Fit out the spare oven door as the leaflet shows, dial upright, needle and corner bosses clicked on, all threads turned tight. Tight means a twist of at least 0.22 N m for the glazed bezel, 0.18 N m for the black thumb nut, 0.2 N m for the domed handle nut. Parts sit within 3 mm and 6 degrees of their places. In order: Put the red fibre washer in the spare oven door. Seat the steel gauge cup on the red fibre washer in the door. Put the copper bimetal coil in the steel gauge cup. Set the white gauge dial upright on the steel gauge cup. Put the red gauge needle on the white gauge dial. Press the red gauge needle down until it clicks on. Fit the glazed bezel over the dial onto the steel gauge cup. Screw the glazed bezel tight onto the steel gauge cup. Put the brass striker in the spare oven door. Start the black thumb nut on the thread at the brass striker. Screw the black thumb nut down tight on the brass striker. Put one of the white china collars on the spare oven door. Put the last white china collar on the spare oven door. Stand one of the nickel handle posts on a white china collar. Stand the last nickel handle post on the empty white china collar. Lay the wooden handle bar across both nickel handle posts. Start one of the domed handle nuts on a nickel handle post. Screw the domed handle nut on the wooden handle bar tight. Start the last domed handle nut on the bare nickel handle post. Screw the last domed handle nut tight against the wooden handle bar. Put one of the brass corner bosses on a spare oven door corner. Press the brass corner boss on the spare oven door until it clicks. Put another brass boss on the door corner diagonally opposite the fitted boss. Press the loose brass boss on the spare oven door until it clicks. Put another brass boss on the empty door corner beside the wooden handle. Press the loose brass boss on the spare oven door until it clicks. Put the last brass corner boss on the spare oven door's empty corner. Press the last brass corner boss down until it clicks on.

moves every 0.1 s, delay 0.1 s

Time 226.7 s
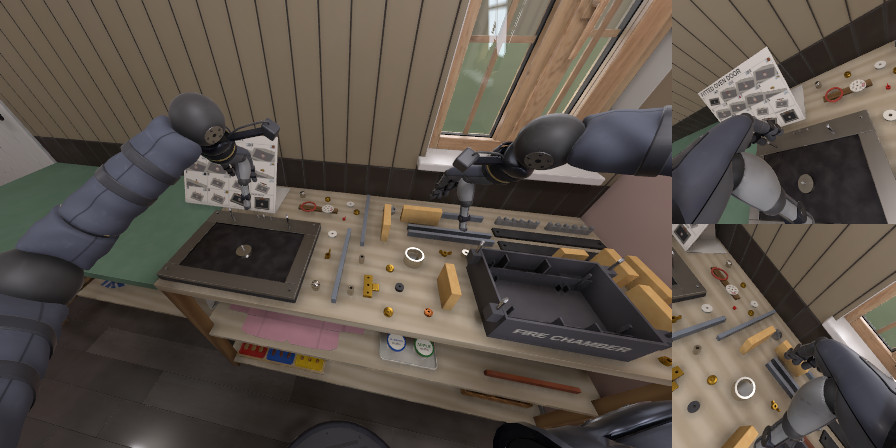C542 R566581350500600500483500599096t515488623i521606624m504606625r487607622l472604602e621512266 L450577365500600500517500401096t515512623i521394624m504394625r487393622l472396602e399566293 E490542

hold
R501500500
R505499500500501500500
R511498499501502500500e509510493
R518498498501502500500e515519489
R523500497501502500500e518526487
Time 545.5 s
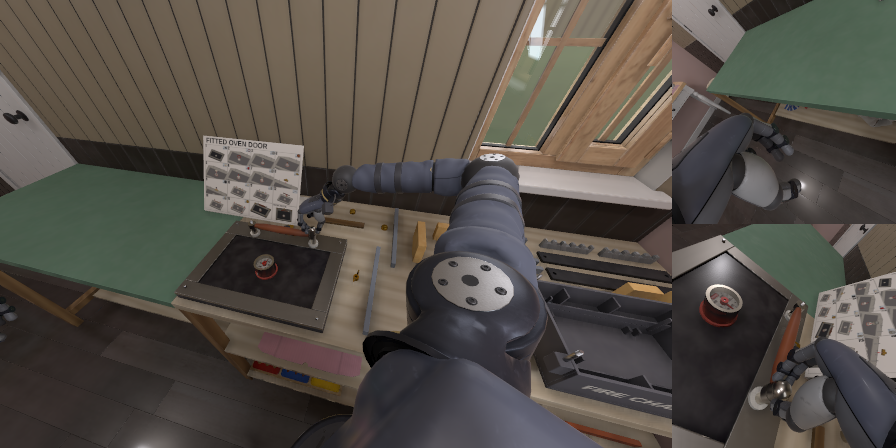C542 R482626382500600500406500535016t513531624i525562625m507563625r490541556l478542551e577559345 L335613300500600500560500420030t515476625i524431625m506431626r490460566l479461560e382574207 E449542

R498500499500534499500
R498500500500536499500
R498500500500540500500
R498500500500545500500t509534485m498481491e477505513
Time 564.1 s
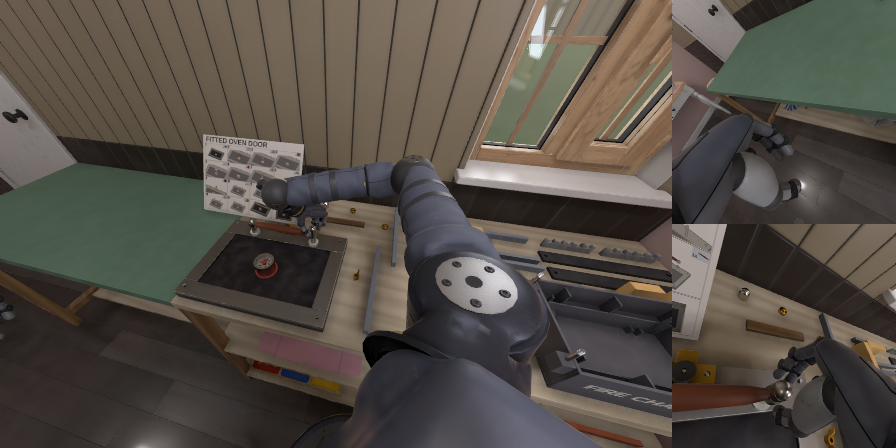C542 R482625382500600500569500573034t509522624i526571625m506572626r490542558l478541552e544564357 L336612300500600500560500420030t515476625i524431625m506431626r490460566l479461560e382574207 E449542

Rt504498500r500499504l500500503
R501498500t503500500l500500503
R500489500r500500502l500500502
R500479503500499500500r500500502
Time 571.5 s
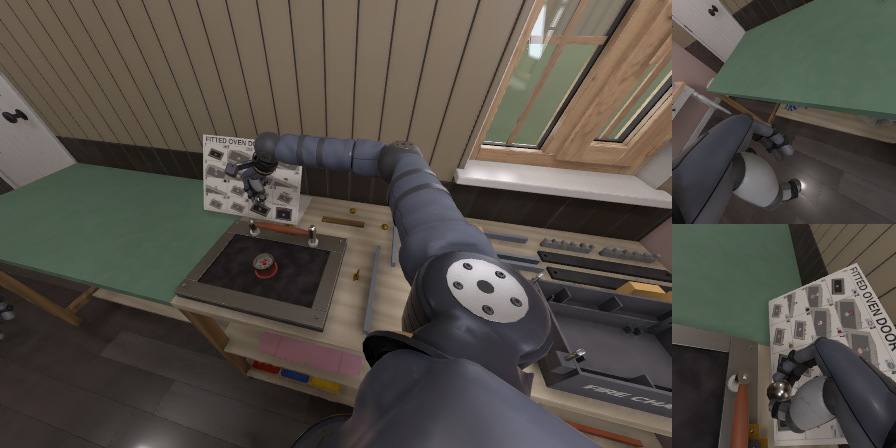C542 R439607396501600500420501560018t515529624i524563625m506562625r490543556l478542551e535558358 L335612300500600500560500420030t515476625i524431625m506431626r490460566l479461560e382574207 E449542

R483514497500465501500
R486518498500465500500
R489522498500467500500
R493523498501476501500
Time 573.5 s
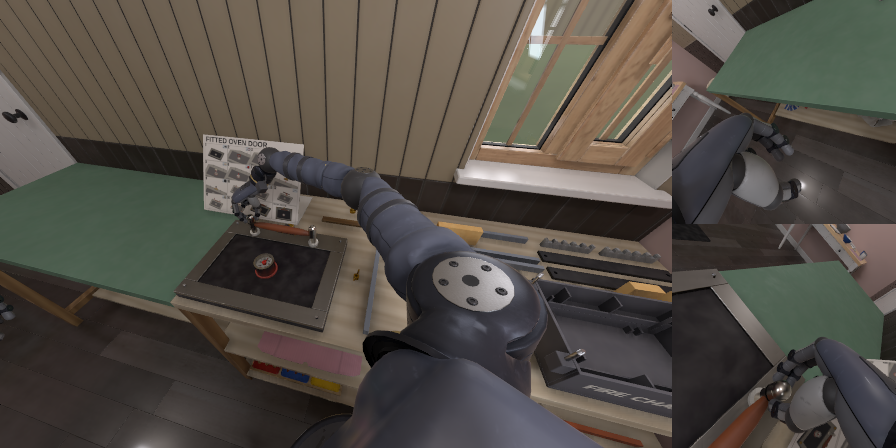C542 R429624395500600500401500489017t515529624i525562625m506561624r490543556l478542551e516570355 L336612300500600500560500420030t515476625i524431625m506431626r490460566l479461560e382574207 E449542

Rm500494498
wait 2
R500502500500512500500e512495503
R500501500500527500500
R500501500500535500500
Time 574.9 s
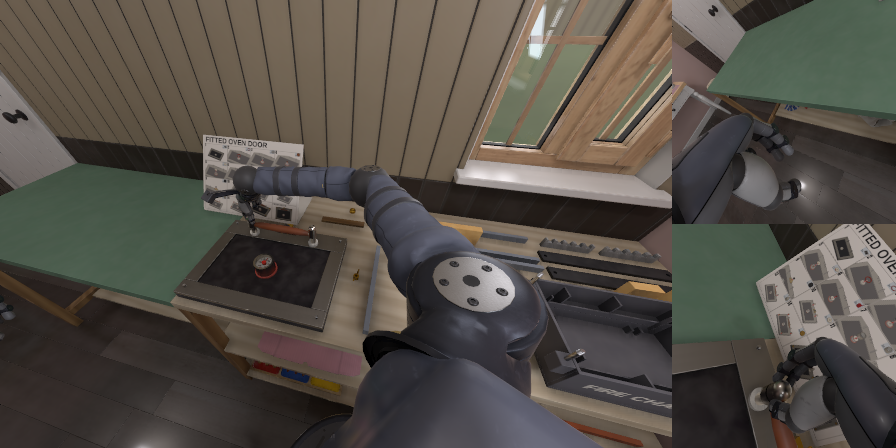C542 R429625395500600500457500590017t515529624i525562625m506561624r490543556l478542551e519570356 L335611300500600500560500420030t515476625i524431625m506431626r490460566l479461560e382574207 E449542

R499500501500552499500
R499500501500552499500e445497479
R499500501500549499500
R499500500501534499500t506520494i498491497
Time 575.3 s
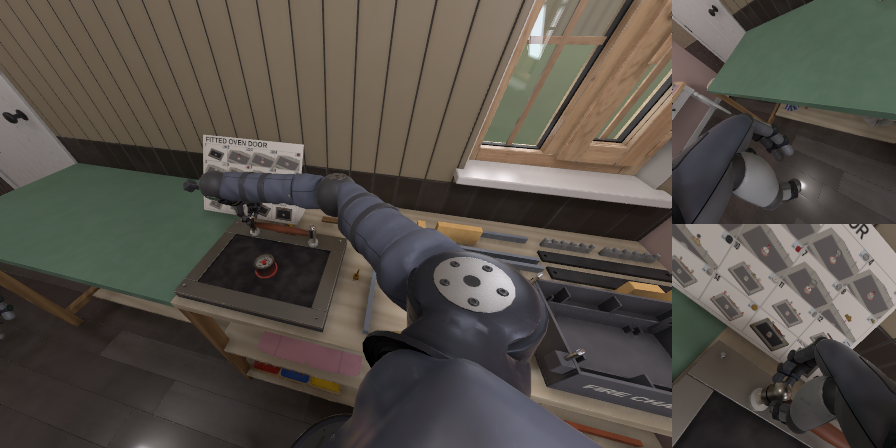C542 R429624395500600500531500595018t513528624i524561625m506561624r490543556l478542551e500571350 L335611300500600500560500420030t515476625i524431625m506431626r490460566l479461560e382574207 E449542

hold
R499500501499503500500t508521494m500493497
hold
hold
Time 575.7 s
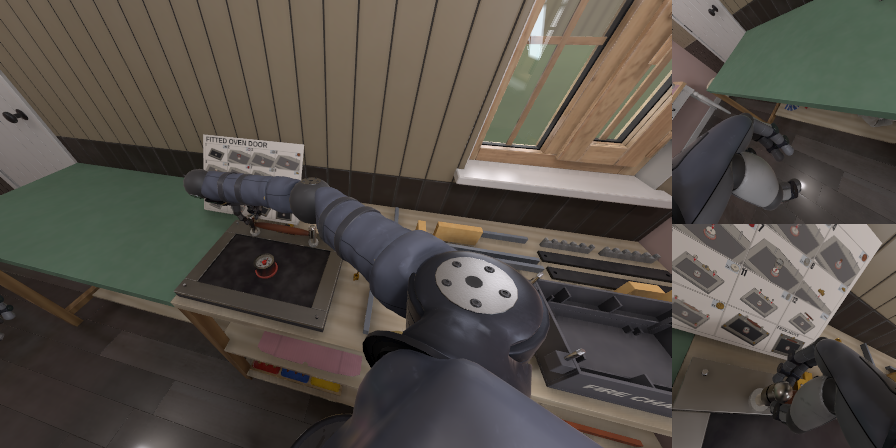C542 R429624395500600501557499582018t513528624i524561625m506562625r490543556l478542551e489570344 L335611300500600500560500420030t515476625i524431625m506431626r490460566l479461560e382574207 E449542

R499500500500500500500
hold
hold
R499500501
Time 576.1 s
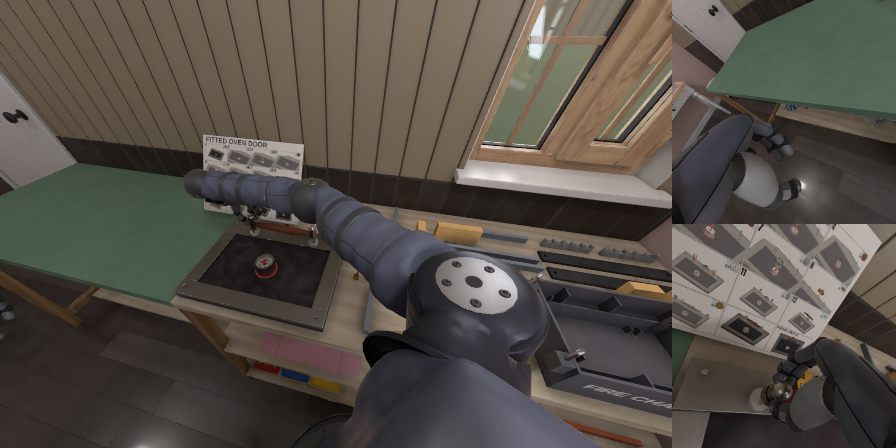C542 R429624395500600501557499582018t514529624i524562625m506562625r490543556l478542551e490570344 L335612300500600500560500420030t515476625i524431625m506431626r490460566l479461560e382574207 E449542

Rt507519494
R499501501t503509498i499495499m500497499
Rt500499500i500501500m500501500
Rt500499500i500502500m500502500
Rt500498500i500503500m500503500
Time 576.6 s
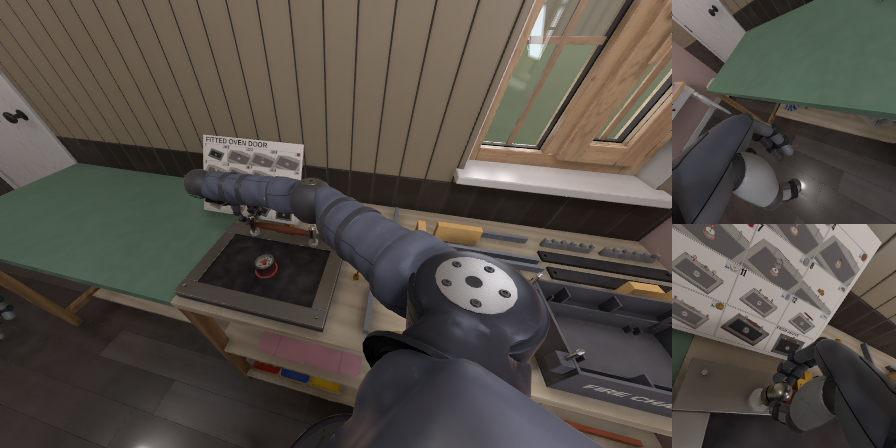C542 R429624396500600501557499582021t513527624i524562625m506563625r490543556l478542551e489570344 L335611300500600500560500420030t515476625i524431625m506431626r490460566l479461560e382574208 E449542

Rt501497500i500504500m500504500
Rt501495500i500507500m500507500r500498502l500499502
Rt502496500r500499504l500499503
Rt501499500r500498507l501498506
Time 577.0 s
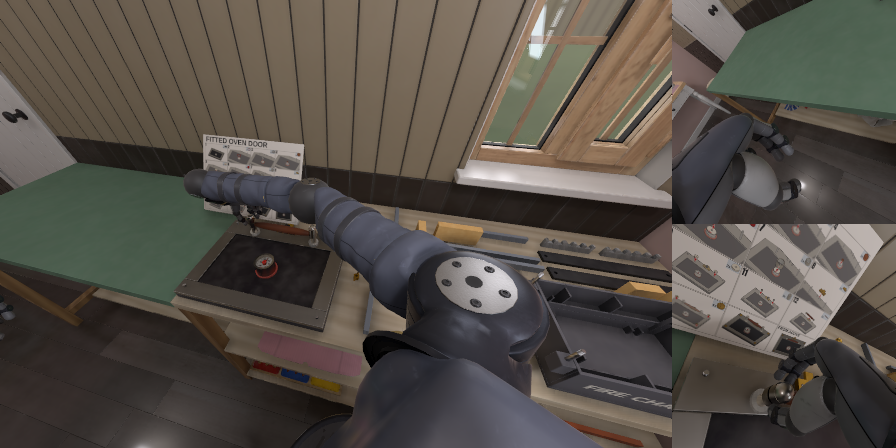C542 R429625395500600501557499582028t514523624i524567625m506567625r490543556l478541551e489570344 L336612300500600500560500420030t515476625i524431625m506431626r490460566l479461560e382574207 E449542

Rl500500504
Ri499501500r500500504l500500502
R500499500500488500500r500500502l500500502
R500499500500469500500r500500502
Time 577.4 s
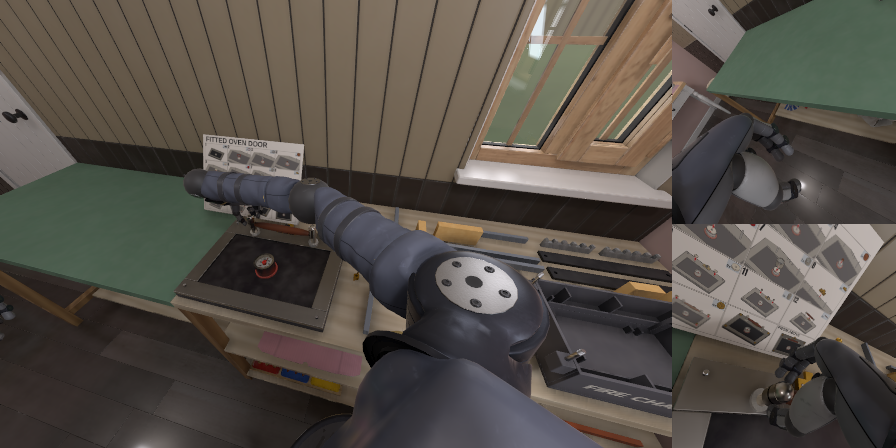C542 R429625395500600501556499583033t515522624i524571625m506571625r490541563l478540556e489570344 L336612300500600500560500420030t515476625i524431625m506431626r490460566l479461560e382574207 E449542

R501500501499455500500
R501500500499448500500r500499501l500500501e553498522
R501500500499445500500r500499501l500500501
R500500499499445501500
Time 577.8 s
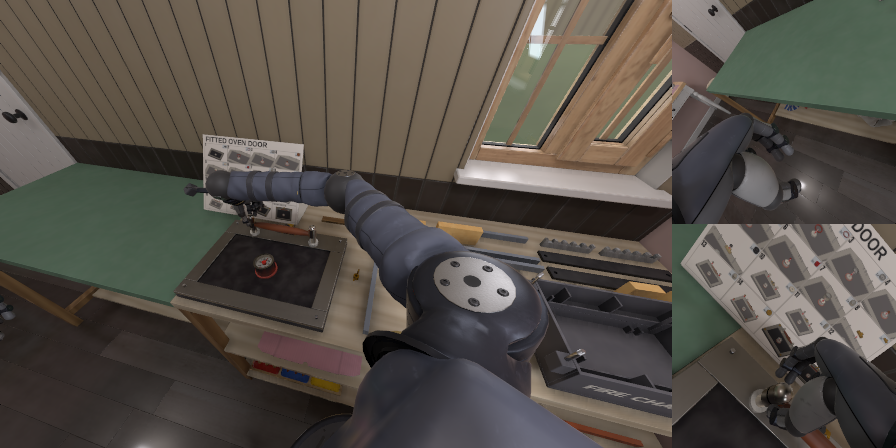C542 R428625395501600500492500600033t515522624i523571625m506571625r490541565l478540558e507571352 L335612299500600500560500420030t515476625i524431625m506431626r490460566l479461560e382574207 E449542

R500500499500447501500e538495509
R501499500500453501500l501499501
R501499501500458501500
R500499501499461501500
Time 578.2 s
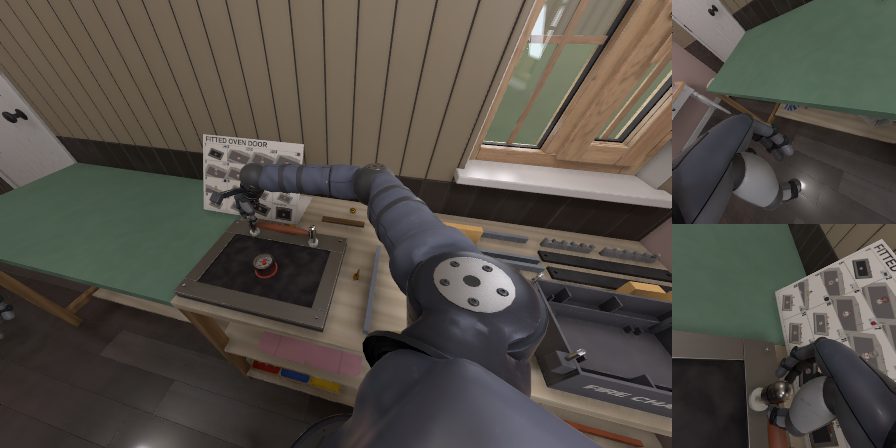C542 R429624395501600500427500568033t515522624i523571625m506571625r490540566l479539559e523569356 L335611300500600500560500420030t515476625i524431625m506431626r490460566l479461560e382574207 E449542

R499499500499462501500e501501499
R500500500500463500500
R500500501500462500500
R501501500500460500500
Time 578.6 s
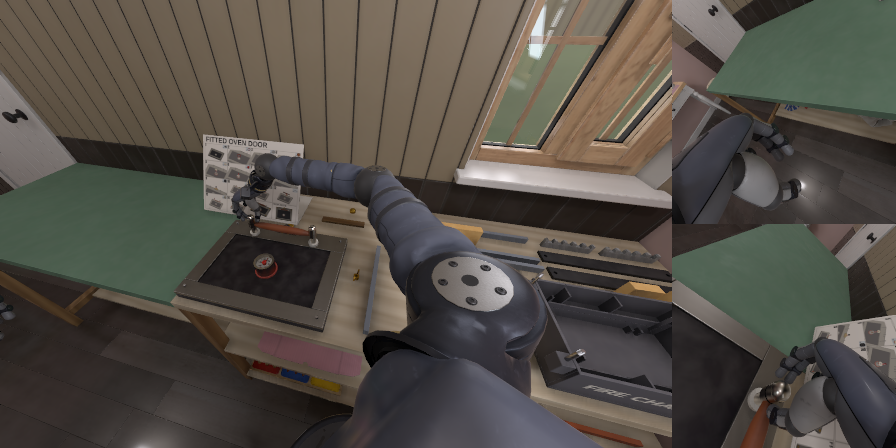C542 R429624395501600500402501519033t515522624i523571625m506571625r490540566l479539560e524570356 L335612300500600500560500420030t515476625i524431625m506431626r490460566l479461560e382574207 E449542

R500500500500460500500
R500500499500472500500
R499499498500488501500
R501499500
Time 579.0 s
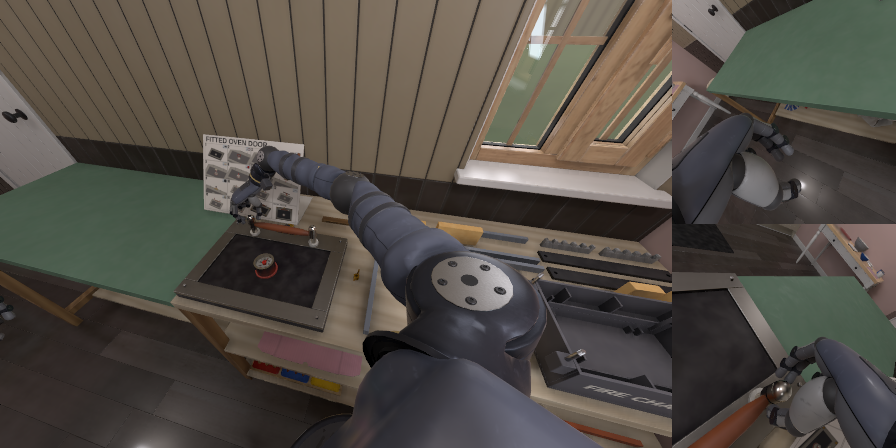C542 R429625395500600500403500475033t515522624i523571625m506571625r490540566l479539560e511572353 L336612299500600500560500420030t515476625i524431625m506431626r490460566l479461560e382574207 E449542

hold
hold
hold
Rt500505500i500496500m500496500
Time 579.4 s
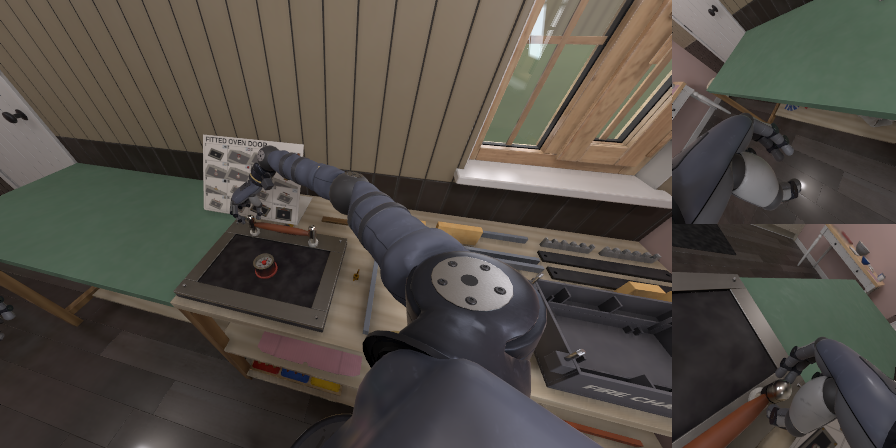C542 R429624395500600500404500473033t515522624i523571625m506571625r490540566l479539560e510572353 L335612299500600500560500420030t515476625i524431625m506431626r490460566l479461560e382574207 E449542

hold
Rt500505500i500496500m500496500
Rt500504500i500496500m500496500
Rt500504500i500496500m500496500
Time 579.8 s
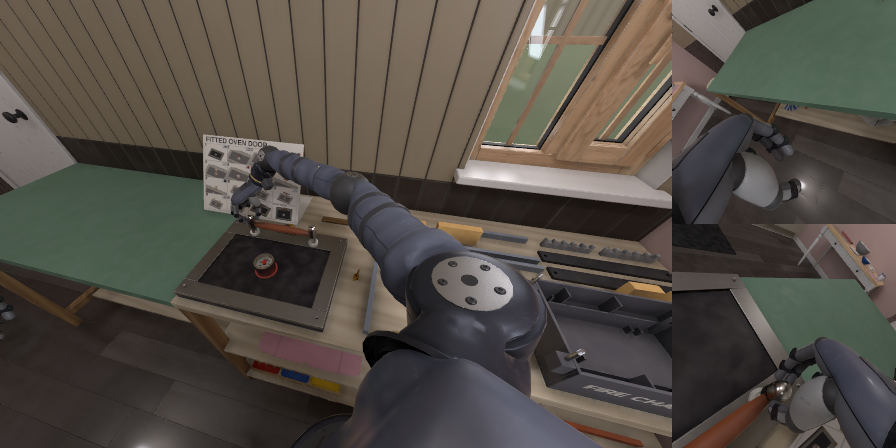C542 R429625395500600500404500473024t515527624i523567625m506567625r490540566l479539560e510572353 L336612300500600500560500420030t515476625i524431625m506431626r490460566l479461560e382574207 E449542

Rt500499500i500496500m500496500
Rt500499500i500501500m500496500
Ri500501500m500498501
Rt501513497i500494498m500496498r500500499l500500499
Rt503525492i499488496m499491495r500500497l500500497
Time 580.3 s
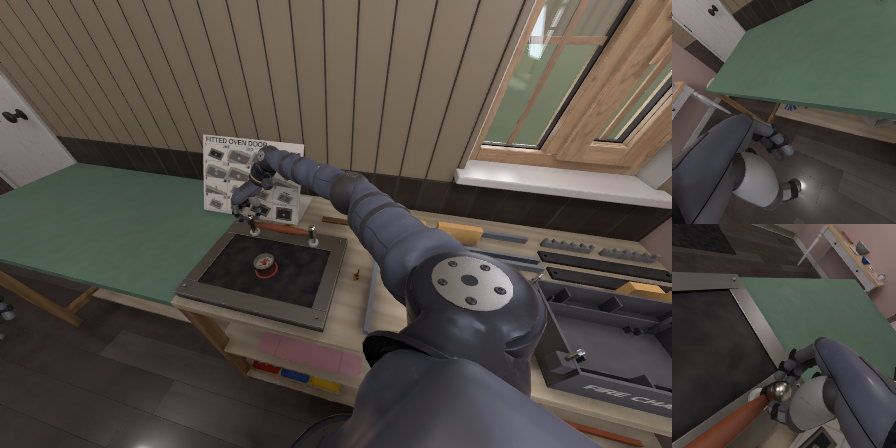C542 R429624395500600500404500473022t515527625i523565625m506563626r490540566l479539560e510572353 L336612300500600500560500420030t515476625i524431625m506431626r490460566l479461560e382574207 E449542

R500500500500506500500l501500497
R500500500500522500500t503525491i498488496m500490495r500500497
R500499500501536500500m500491496r500500497l501501497e538496510
R500499499501539500500
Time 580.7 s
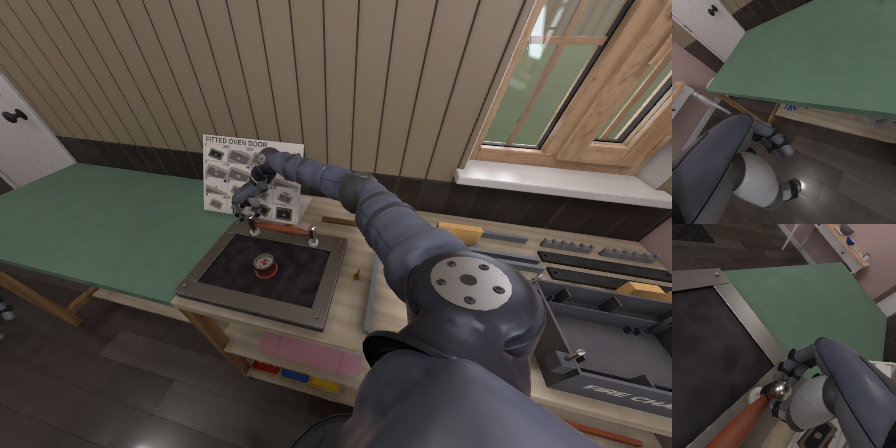C542 R429625396500600500400500494017t514530624i524563625m506561624r490540562l479539556e515572354 L336612300500600500560500420030t515476625i524431625m506431626r490460566l479461560e382574207 E449542

R499500499500538501500t503526490i498487496m500490496r500500497l500500498
R499500499499538501500t504531487i497484495m500487495r500500497l500500498
R499500499499539500500t505534485i497483494m499486494l500500498e502503500
R498500500500541500500t507534485r499501498l500501498
